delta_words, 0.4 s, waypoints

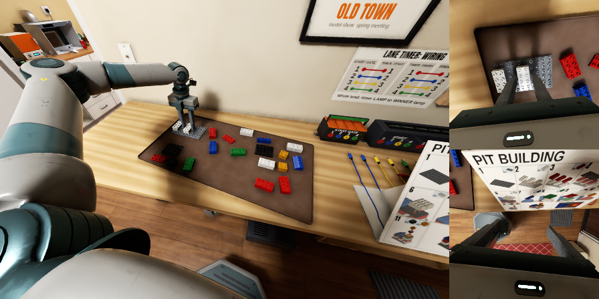R 543 246 81, 0 100 0, 92 0 -39, 128. L -185 469 622, 0 100 0, 94 0 -34, 40. Base. Head 23 46. Camera 499, 0 72 70, 100 0 0

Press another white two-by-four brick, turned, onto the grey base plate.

R near 1 tipaway 0 L up 10 near 1 tipaway 0 open 5 B500500500
